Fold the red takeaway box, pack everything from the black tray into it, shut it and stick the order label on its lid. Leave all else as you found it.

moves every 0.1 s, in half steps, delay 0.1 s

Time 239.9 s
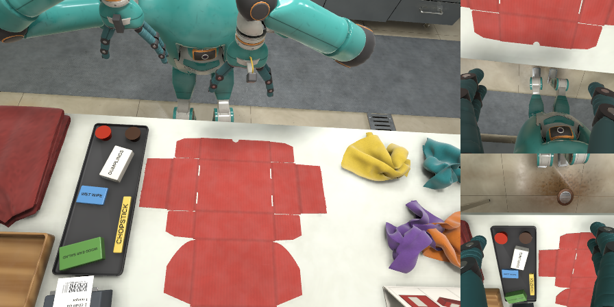C564 R448627379500600501600500504126t500425646i512574647m488574647e382604377 L516629359500600500400500496126t500575645i512426647m488426647e580606374

hold
R500494500 L500494500
R499478502e502482501 L500478503e500476506
R500462503e500462506 L500460503e501458508
R502454501498500499500e499454510 L500452500497500500500e499452510
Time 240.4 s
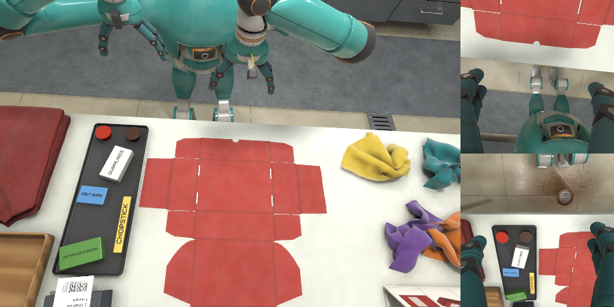C564 R448622380500600500600500504126t500425646i512574647m488574647e382600377 L516624360500600500400500496126t500575645i512426647m488426647e580601375

R500460500e502460507 L500460500e498460506
R498470499e499466504 L498472499e499466504
R500486497502500501500e499480504 L500488497503500500500
R501500498
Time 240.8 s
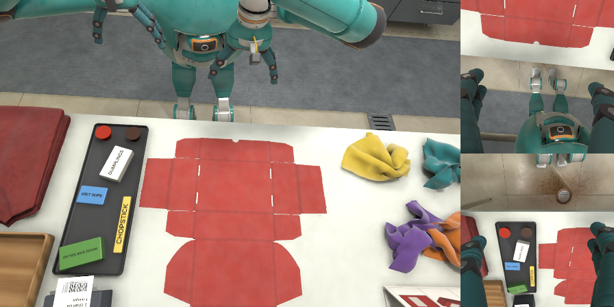C564 R448616380500600500600500504126t500425646i512574647m488574647e382592379 L516618360500600500400500496126t500575645i512426647m488426647e580594377

L501502498
hold
hold
hold
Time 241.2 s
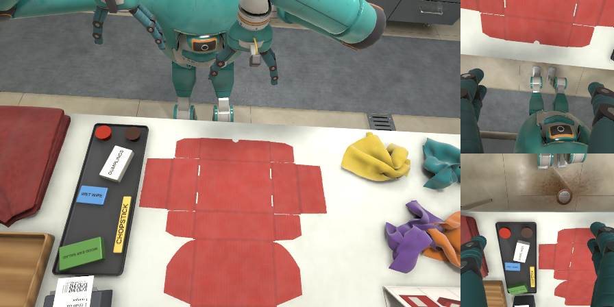C564 R448616380500600501600500504126t500425646i512574647m488574647e382593379 L516618359500600500400500496126t500575645i512426647m488426647e579595376

L500500500 B501502500
B502507499
R501500498 B504513497
B505519496
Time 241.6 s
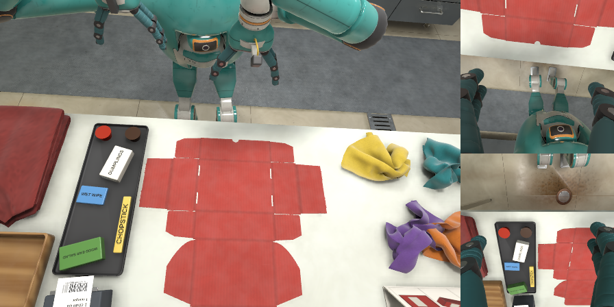C564 R450616379500600500600500504126t500425646i512574647m488574647e384593378 L518618359500600500400500496126t500575645i512426647m488426647e582595375

B507524496
B508528495
B509531495
B510533494
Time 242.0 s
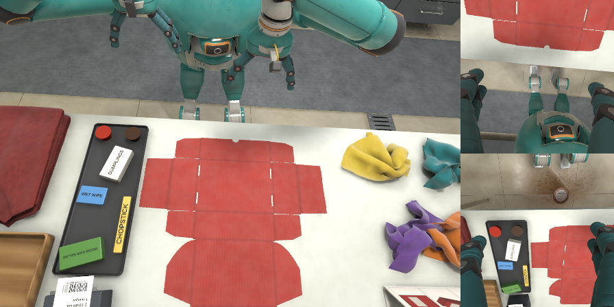C564 R461616376500600501600500502126t500425646i512574647m488574647e395593377 L529618355500600500400500498126t500575645i512426647m488426647e593595371

B511534494
B510534494
B510534494
B510532494
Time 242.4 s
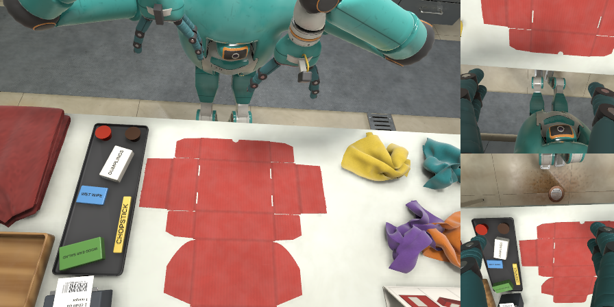C564 R475616372500600501600500500126t500425646i512574647m488574647e409593374 L543618350500600500400500500126t500575645i512426647m488426647e606595365

B509530494
B507526495
B506521496
B505516497
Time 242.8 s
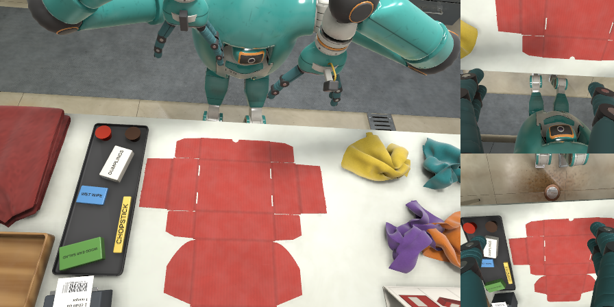C564 R486616369499600501600501499126t500425646i512574647m488574647e420593372 L554618346500600500400500501126t500575645i512426647m488426647e617595360

B504512498
hold
hold
hold
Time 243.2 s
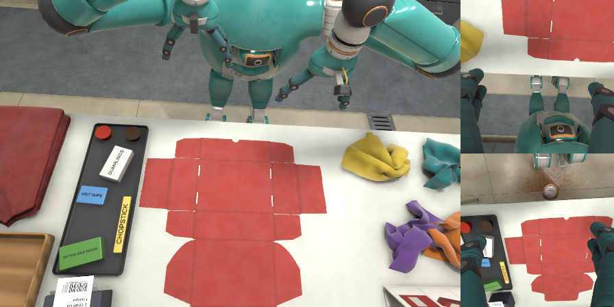C564 R488616369499600501600501499126t500425646i512574647m488574647e422593372 L556618345500600500400500502126t500575645i512426647m488426647e620595358

hold
hold
hold
hold
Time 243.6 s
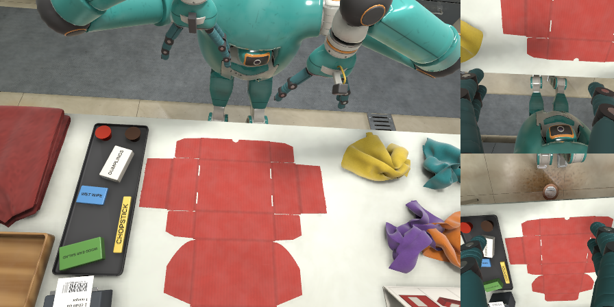C564 R488616369500600501600501499126t500425646i512574647m488574647e422593372 L556618345500600500400500502126t500575645i512426647m488426647e619595358

hold
hold
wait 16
R504502495500500497500
R510504488498502496500
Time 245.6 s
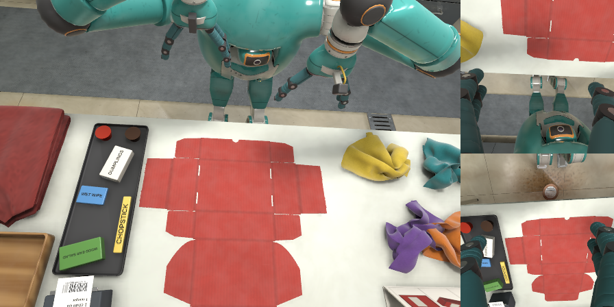C564 R488616369500600501600500499126t500425646i512574647m488574647e422593372 L556618345500600500400500502126t500575645i512426647m488426647e619595358

R516504482496504492500
R520506473496504489500
R527508465493504486500e500506497
R532512456493506484500e501508496
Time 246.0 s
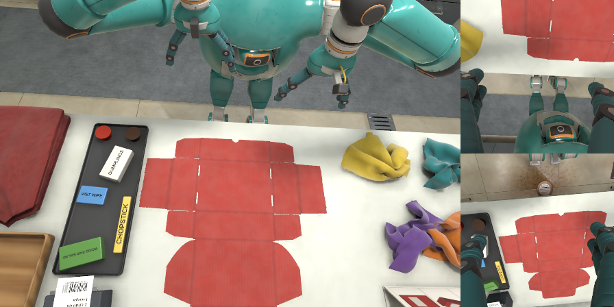C564 R492617364507600498600493496126t500425646i512574647m488574647e423594371 L555618345500600500400500502126t500575645i512426647m488426647e619595358

R535512446490508481500e500512494
R537512435487508478500e500514494
R539512426485508477500e498518493
R540514416481508476500e499522492
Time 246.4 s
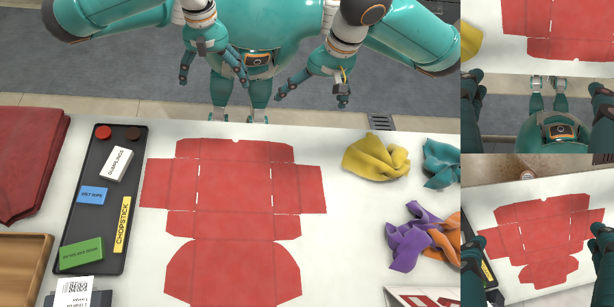C564 R501620351521597490597478492126t500425646i512574647m488574647e423598369 L555618345500600500400500502126t500575645i512426647m488426647e619595358

R538512406477508475500e499524492
R535512396474508475500e501526490
R530512387470508477500e499524492
R523514380466508479500e499528492
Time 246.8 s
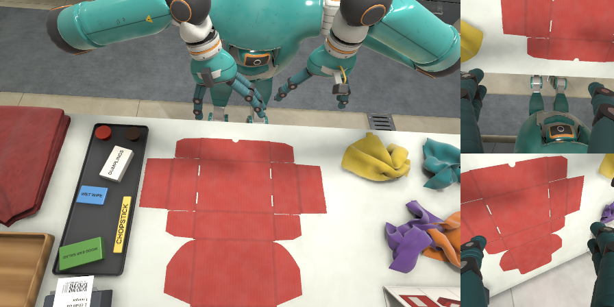C564 R510623328537588472591459491126t500425646i512574647m488574647e423603366 L555618345500600500400500502126t500575645i512426647m488426647e619595358

R515512377462508480500e495534493
R508512373456506484500e499534492
R500512374452504488500e495538493
R491514377448502493500e497540495 Le500500500
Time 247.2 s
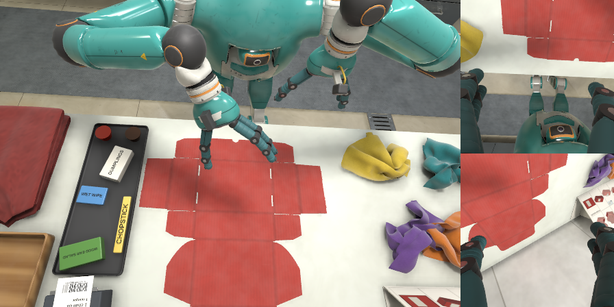C564 R513625297547568443584446504126t500425646i512574647m488574647e424610364 L556618345500600500400500502126t500575645i512426647m488426647e619595358

R486516383447500497500e495544496
R483520394445496503500e500542494
R482522404441492510500e497544497
R484522420440486518500e500544497
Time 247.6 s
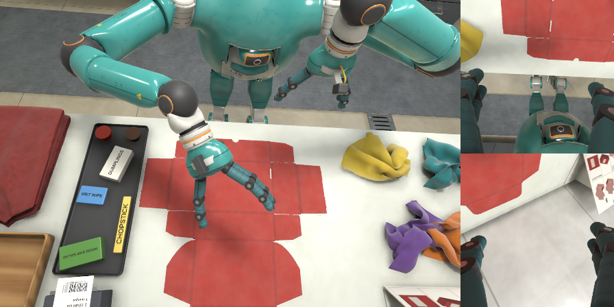C564 R511628275548544424584451524126t500425646i512574647m488574647e424619363 L555618345500600500400500502126t500575645i512426647m488426647e619595358

R488526437440482525500e497544500
R492536454439478529500e496546502
R499550473442472535500e497548503
R506546492444468539500e499542504
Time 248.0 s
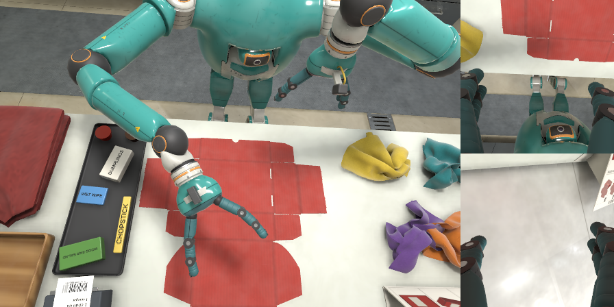C564 R509635262555518418583485553126t500425646i512574647m488574647e423629363 L556618345500600500400500502126t500575645i512426647m488426647e619595358

R512530505442464540500
R512506513441462539500
R515482523439460540500
R516476534441458542500
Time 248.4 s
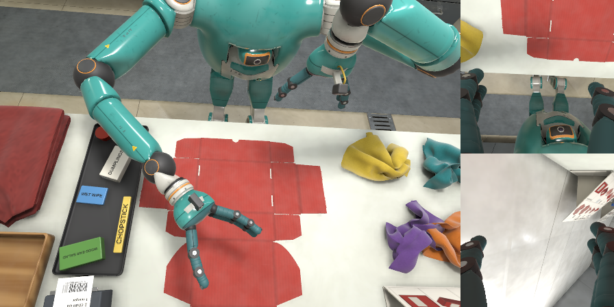C564 R512638265576502435558543569126t500425646i512574647m488574647e423631364 L555618345500600500400500502126t500575645i512426647m488426647e619595358

R518484541444456542500e503486497
R514498546448454543500e506490492
R507514551453452544500e508486494
R496524551457452545500e508482494
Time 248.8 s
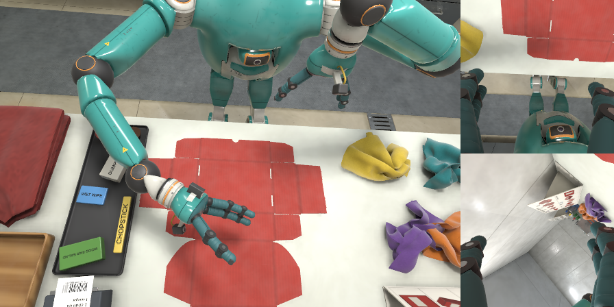C564 R515637274591506460520579558126t500425646i512574647m488574647e424628363 L556618345500600500400500502126t500575645i512426647m488426647e619595358

R486536551463454547500e508482494
R477548549469454549500e510484495
R469546542473456550500e514480493
R470544529479464550500e519482487
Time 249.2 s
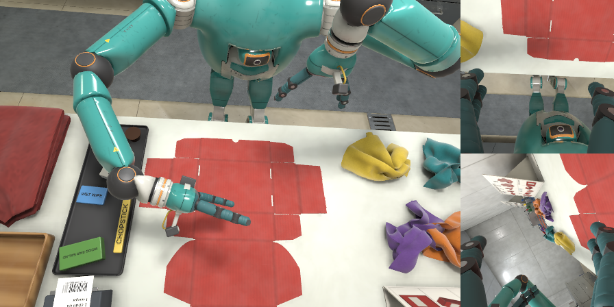C564 R510648287592537491467590529126t500425646i512574647m488574647e426624361 L555618345500600500400500502126t500575645i512426647m488426647e619595358

R470534517483472548500e520482488
R468528507487478546500e523484485
R463522500488482545500e522482490
R457524498491486545500e522484487
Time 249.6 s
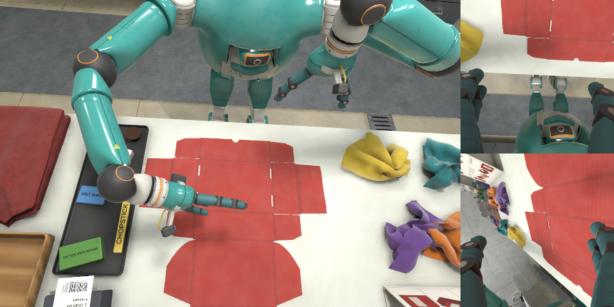C564 R503655290577564500437577512126t500425646i512574647m488574647e430621359 L556618345500600500400500502126t500575645i512426647m488426647e619595358

R453514494493488542500e522482490
R453514494495492540500e519486490
R454504492495494537500e518486491
R451502493496496536500e515488494
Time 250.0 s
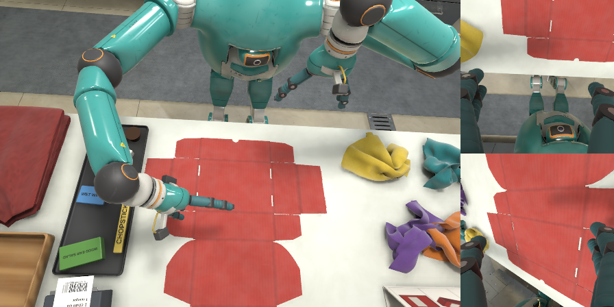C564 R492659288554584502416554502126t500425646i512574647m488574647e434618357 L556618345500600500400500502126t500575645i512426647m488426647e619595358

R453500494498500533500e515488492
R457496495498500530500e512488495
R461494493498500527500e514490493
R465492494499502523500e512490495
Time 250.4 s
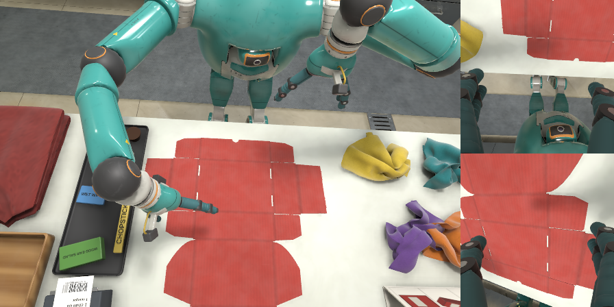C564 R481658286532595500405532500126t500425646i512574647m488574647e437615356 L555618345500600500400500502126t500575645i512426647m488426647e619595358

R469494497502502520500e511492499
R473490498501502517500e511492496
R480498499501502514500
R486496498499502510500
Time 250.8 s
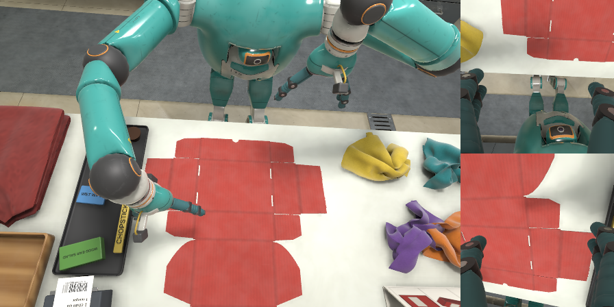C564 R474657286517599501401517501126t500425646i512574647m488574647e439614355 L556618345500600500400500502126t500575645i512426647m488426647e619595358

R490492499499500507500
R494498500
hold
hold
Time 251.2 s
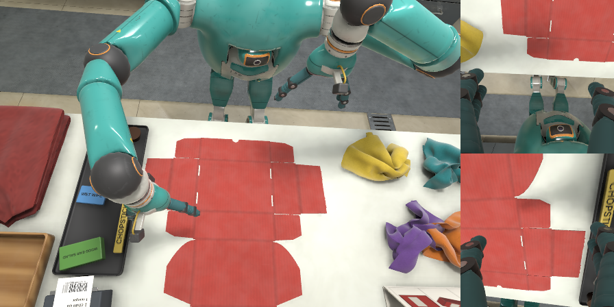C564 R472656286514599500401514501126t500425646i512574647m488574647e440613355 L556618345500600500400500502126t500575645i512426647m488426647e619595358

hold
R500504500t500507500i500493500m500493500 L501516477t500493500i500507500m500507500e509496505
R500506500t500512500i500488500m500488500 L500534453500500503500t500488500i500512500m500512500e513492509
R500508500t500511500i500489500m500489500 L501550430500500506500t500489500i500511500m500511500e513494509
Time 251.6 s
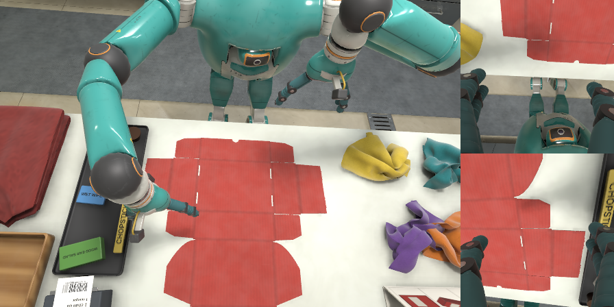C564 R472657286514599500401514501117t500432646i512566647m488566647e439613355 L555621340499600500400499502118t500568646i512433647m488433647e620594359

R500508500500502500500t500509499i500490499m500490499 L503562416500500506500t500491500i500511500m500511500e507508501
R500506500t500507500i500489500m500489500 L503564410498500506500t500493500i500511500m500511500e496524489
R500508500t500506500i500489500m500489500 L502566408498500506500t500494500i500511500m500511500e489532482
R500508500t500506500i500488500m500488500 L502566408499500507500t500494500i500511500m500511500
